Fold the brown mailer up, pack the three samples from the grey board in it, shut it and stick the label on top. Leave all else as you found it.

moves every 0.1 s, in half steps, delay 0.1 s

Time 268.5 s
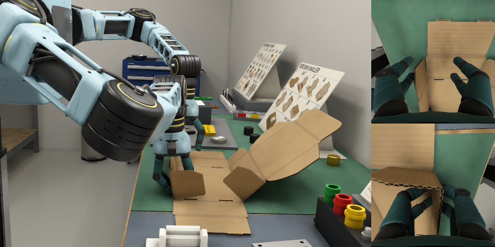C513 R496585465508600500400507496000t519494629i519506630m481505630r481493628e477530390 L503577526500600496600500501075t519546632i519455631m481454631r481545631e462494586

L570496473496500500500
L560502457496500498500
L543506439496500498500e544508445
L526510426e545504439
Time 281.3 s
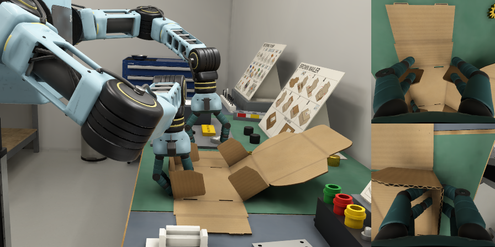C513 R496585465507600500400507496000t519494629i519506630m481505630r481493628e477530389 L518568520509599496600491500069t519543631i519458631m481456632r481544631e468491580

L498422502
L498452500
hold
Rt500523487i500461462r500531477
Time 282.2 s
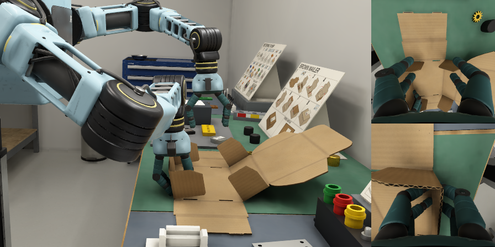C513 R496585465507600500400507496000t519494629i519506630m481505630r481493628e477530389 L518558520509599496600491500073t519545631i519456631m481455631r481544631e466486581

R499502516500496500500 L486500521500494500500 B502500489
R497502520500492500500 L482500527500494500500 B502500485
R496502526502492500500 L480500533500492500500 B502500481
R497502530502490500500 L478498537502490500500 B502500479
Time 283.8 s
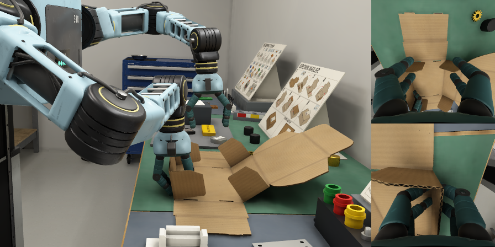C513 R496585464508600500400508497000t519494629i519506630m481505630r481493628e471532391 L518558520510599496600490499073t519545631i519456631m481455631r481544631e472489586

hold
hold
R498500498500500500500 L506500495502486504500t500491500i500509500m500511501r500491500
L513502493507472509500t500488500i500512500m500513501r500489500
L521504490509458513500t500489500i500512500m500512500r500489500
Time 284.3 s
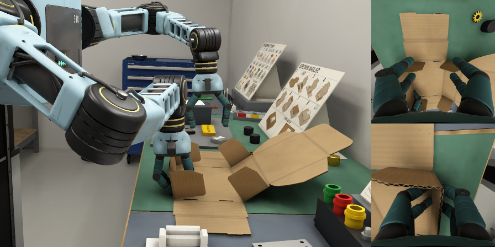C513 R496585465508600500400508497000t519494629i519506630m481505630r481493628e471532391 L518558520509600497600491503065t519540631i519459631m481459631r481540632e474489584

L523504488509454513500t500493500i500507500
L523504488509452513500t500491499i500513498m500513498r500487498
L523504488509452513500t500495500i500505500m500505500r500495500
L523504488511452513500t500490498i500515497m500514497r500485497
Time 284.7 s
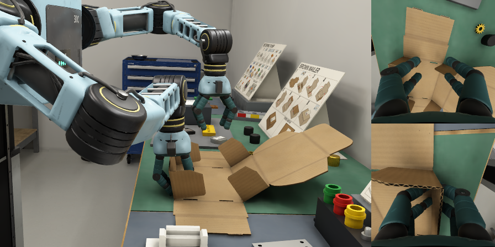C513 R496585465508600500400508497000t519494629i519506630m481505630r481493628e471532391 L521559519502600502597497524044t519530631i519470631m481470631r481531631e478488580

L523504488511454513500t500501500i500499500m500499500r500501500
L523504488511454513500m500497501
L523504490510454515500t500504501i500494501
L523504490510452515500
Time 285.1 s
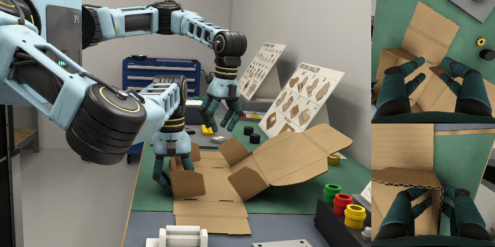C513 R496585465508600500400508497000t519494629i519506630m481505630r481493628e471532391 L526560517492599508586503551037t519527631i519474630m481474631r481526631e485488571

L523504490509452513500
L523506490509452513500
L523506490509454513500
L523504490509454513500
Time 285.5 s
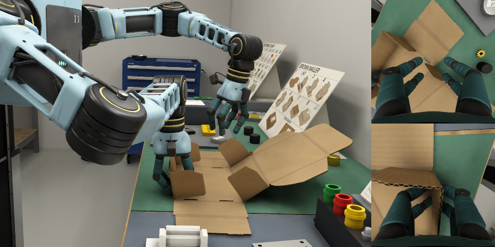C513 R496585465508600500400508497000t519494629i519506630m481505630r481493628e471532391 L530561516481598510569506572039t519528631i519473631m481472631r481528631e489490564

L523504490511454513500
L523504490511452513500
L523506490511452513500
L523506490509452513500
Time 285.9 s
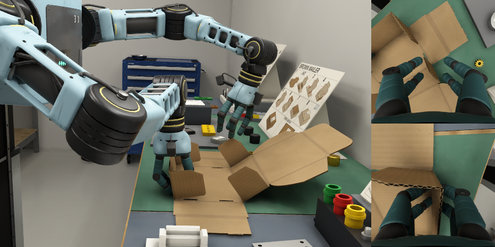C513 R496585464508600500400508497000t519494629i519506630m481505630r481493628e471532391 L533562514471595509548506588039t519528631i519472631m481472631r481528631e493492556

L523506490509454513500
L521504490509454513500
L521504490509454513500
L517508492509456513500
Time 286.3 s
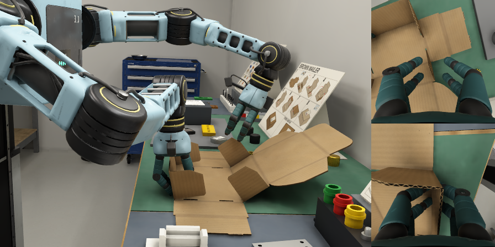C513 R496585464508600500400508497000t519494629i519506630m481505630r481493628e471532391 L537563513461592505523504597039t519528631i519472631m481472631r481528631e495496549

L513514493509462511500t500495500i500504500m500505500r500496500
L501524494507472507500
L490532497504482504500t500495500i500504500m500505500r500496500
R498500500 L484534498t500495500i500504500m500505500r500496500
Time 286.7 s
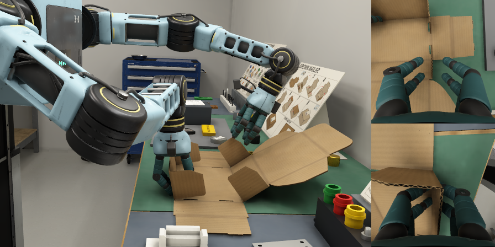C513 R496585464508600500400508497000t519494629i519506630m481505630r481493628e471532391 L539565511455589501502500600032t519524631i519475631m481476631r481525631e496500543

L482530500t500495500i500504500m500505500r500496500
L486522499t500495500i500504500m500505500r500496500
L490514501500500500500t500495500i500504501m500505500r500496501
L492508501t500495500i500504501m500505500r500496501
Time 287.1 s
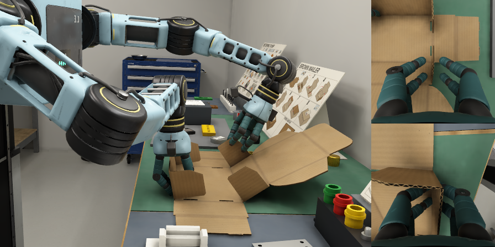C513 R496585464508600500400508497000t519494630i519506630m481505630r481493628e471532391 L537570511455589500500500600022t519518631i519480631m481482631r481520631e496501545

L494506501t500495500i500505500m500505500r500496500
L494506501t500495500i500506500m500505500r500494500
L494506501t500495500i500506500m500505500r500494500
L494506501t500495500i500505500m500505500r500495500
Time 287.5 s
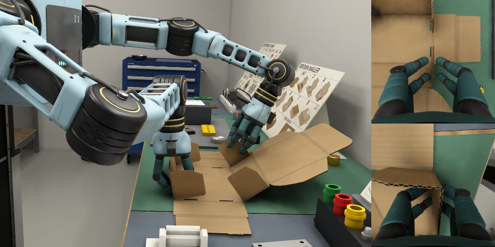C513 R496585464508600500400508497000t519494629i519506630m481505630r481493628e471532391 L537572511455589500500500600010t519512631i519485631m481487631r481515631e496502545

L492506499500500498500t500495500i500506500m500505500r500495500
L486504499501500486500t500495500i500506500m500501500r500494500e497478530
L480502500501500474500t500501500i500506500
Rt500522488i500461461 L474500499500500462500i500501500r500494500
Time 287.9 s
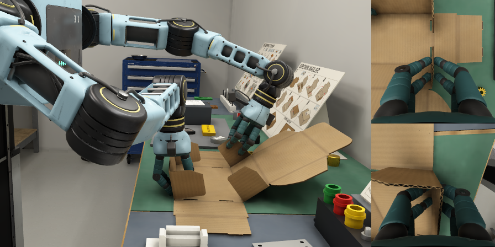C513 R496585464508600500400508497000t519494629i519506630m481505630r481493628e471532391 L536572511458591500500500600000t519507632i519491632m481490632r481509631e495499550

L470500499500500458500t500488494i500517491m500518491r500485492
L468500497498500456500t500475486i500530479m500533479r500471480
L469498495498500456500t500469479i500539467m500542467r500463467
L469498495498500458500i500539467m500540467
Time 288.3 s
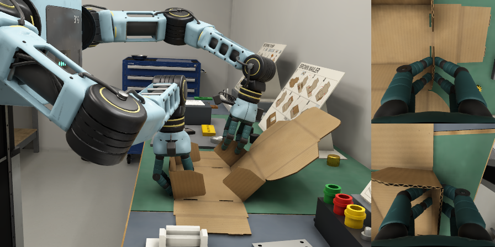C513 R496585465508600500400508497000t519494630i519506630m481505630r481493628e471532391 L533573511477597501500499600000t519506631i519493631m481492631r481505630e492493559

L469500495500500458500
L469502495500500458500m500539468
L470504497500500456500
R498498500 L470508497500500456500e477496536
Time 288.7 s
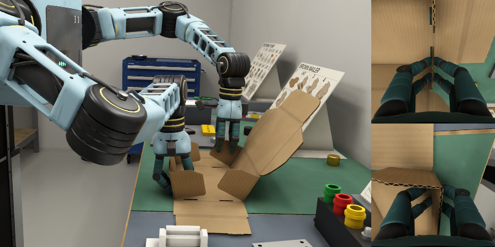C513 R496584465508600500400508497000t519494630i519506630m481505630r481493628e471532391 L529573511501600501500499600000t519505630i519493631m481493630r481505630e487489568

Rt500517492i500467473m500471480r500525484 L469510495498502458500e479522536
Rt500506498i500487493m500489495r500509496 L469512491498504458500e473586553
R500498500t500499500i500501500m500501500r500499500 L471512493498502458500e457640558
Rt500497500i500503500m500503500r500497500 L476514498500500458500e445666556
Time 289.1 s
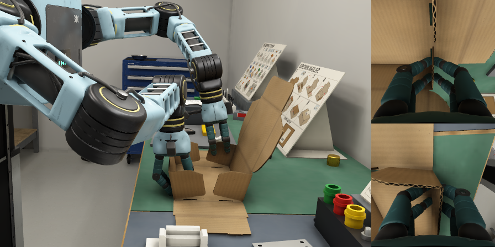C513 R496584464507600500400507497000t519493630i519507630m481506631r481493628e471532391 L525575510527596500501500600000t519505630i519493631m481494630r481506630e482497577

Rt500495500i500504499m500504499r500495500 L480512506500498460500t500472481m500536471e440650540
Rt500483500i500516499m500517499r500482502 L487512509501498470500e450608523
R498494498t500485501i500517500m500519500r500484503 L493512507502498480500e467566511
R490472497500502496500t500489501i500512501m500513501r500489503 L496510504
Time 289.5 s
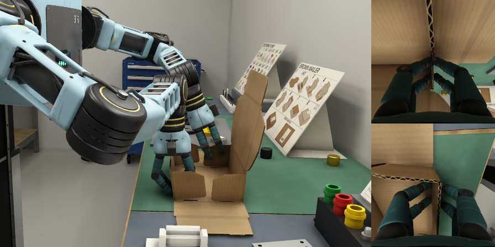C513 R496584465507600500400507497019t519482630i519517630m481517630r481482629e471532391 L522577510546589500500500600000t519505630i519493631m481494630r481506630e474517582

R483442496501504494500
R480412496501506494500t500498500m500501500
R482398496502508496500t500499500r500499500e520458494
R491412493500518500500e522454496
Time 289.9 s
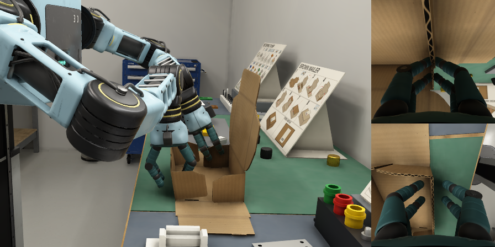C513 R494575464510599500401510499034t519475631i519525631m481526631r481475631e472528390 L522577510549587500500500600000t519505630i519493631m481494630r481506630e473518582

R503438492500530502500e520456496
R515464489502540504500e516458494
R521480488502548504500e512466495
R525488486502550504500
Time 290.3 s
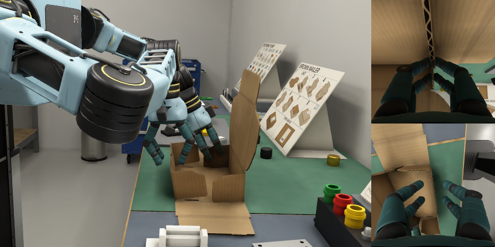C513 R494565463510600500402510515034t519475631i519525631m481526631r481475631e475521389 L522577510549587500500500600000t519505630i519493631m481494630r481506630e473518582

R525492486502552502500
R525492486502552502500
R525492488502552502500
R525492488502552502500
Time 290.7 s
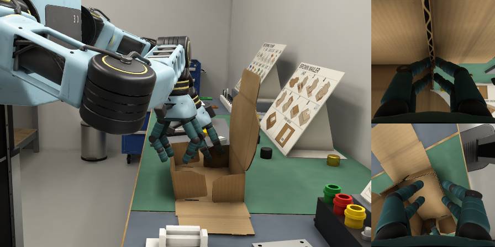C513 R498564461508600498408508539034t519475631i519525631m481526631r481475631e475520389 L522577510549587500500500600000t519505630i519493631m481494630r481506630e473518582

R525492488502552502500
R525492486504552502500e504484496
R525492486504552502500e506476495 Li500539466m500537470r500462468
R525494486502552502500
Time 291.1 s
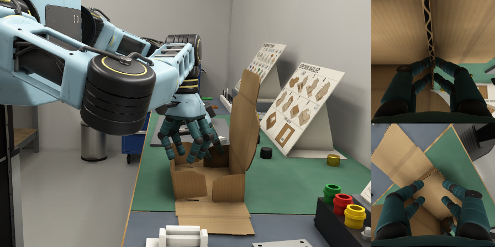C513 R502563459506600498423506564034t519475631i519525631m481526631r481475631e476520389 L522577510549587500500500600000t519505630i519493631m481494630r481506630e473518582

R525492486502552502500
R525492488502552504500
R525492488504552504500
R525492488504552502500
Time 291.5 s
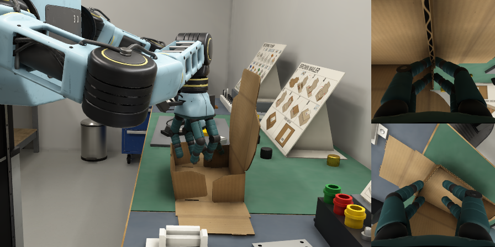C513 R507562457503600498447504585034t519475631i519525631m481526631r481475631e476518388 L522577510549587500500500600000t519505630i519493631m481494630r481506630e473518582

R525492486502550502500
R525492486502550502500
R525492486502552502500
R523494488502552502500
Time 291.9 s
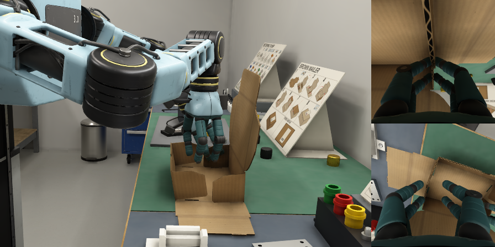C513 R511560455501600499473502596034t519475631i519525631m481526631r481475631e476518388 L522577510549587500500500600000t519505630i519493631m481494630r481506630e473518582

R523494488502550502500
R515494490502536502500
hold
R502498496
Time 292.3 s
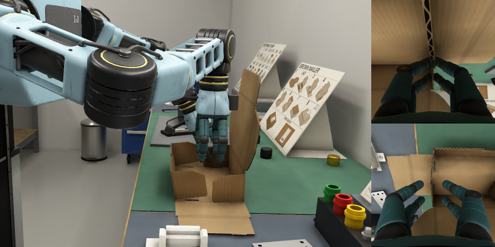C513 R515560453500600500498500600034t519475631i519525631m481526631r481475631e476518389 L522577510549587500500500600000t519505630i519493631m481494630r481506630e473518582

hold
hold
hold
R498500496500484500500
R499502492502468500500
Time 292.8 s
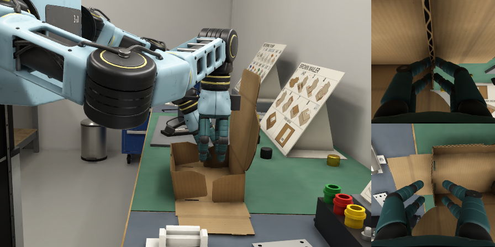C513 R515559453500600500500500600034t519475631i519525631m481526631r481475631e476518388 L522577510549587500500500600000t519505630i519493631m481494630r481506630e473518582

R499504488502456500500
R499504486502450500500t500498500i500502500m500502500r500498500
R499504486502448500500
R499504486502448502500t500498500i500502500
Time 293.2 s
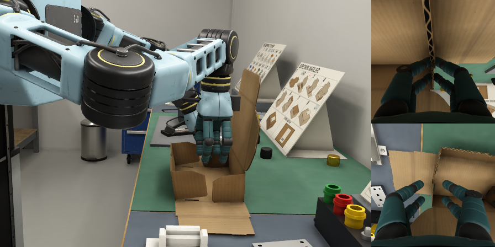C513 R515560451500600501477499597036t519474631i519526631m481526631r481474631e475518386 L522577510549587500500500600000t519505630i519493631m481494630r481506630e473518582

R499504486502448502500
R499502486502450502500 Lt499473482i500540465
R499502486502450500500
R499502486502450500500t500498500i500503500m500502500r500497500
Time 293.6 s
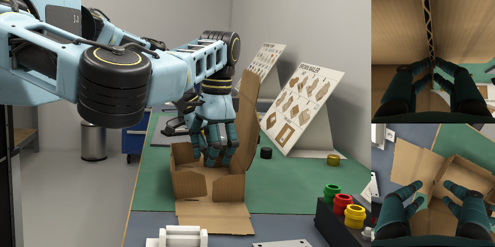C513 R515561450499600502453498588039t519473631i519527631m481527631r481473631e475517385 L522577510549587500500500600000t519505630i519494631m481494630r481506630e473518582

R501504486502450500500
R501504486502448502500t500498500i500502500r500498500
R498504484502448502500
R498504484502448502500
